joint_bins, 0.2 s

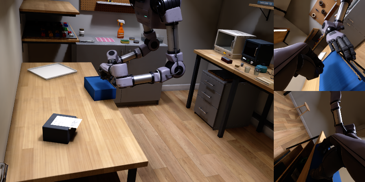R joints -30 0 98 -114 68 44, 237 -30 859, 42 35 -83, -21 93 29, 60, tips 15 9 124, 24 84 125, 5 84 125, -11 40 66, -27 38 59. L joints -19 7 101 -104 73 74, 307 52 942, 28 -47 -84, -1 87 -49, 0, tips 14 -44 122, 21 -53 126, 5 -50 125, -12 -42 58, -27 -39 53. Torso joints 661. Base. Camera 652 1407 1485, -36 -84 -40, -93 34 11

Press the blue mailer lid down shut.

130 125 127 127 121 132 158 128 128 128 128 128 128 128 128 128 128 128 128 128 128 128 126 154 126 163 107 130 10 128 134 129 128 124 128 128 123 129 128 129 132 128 129 131 128 128 128 128
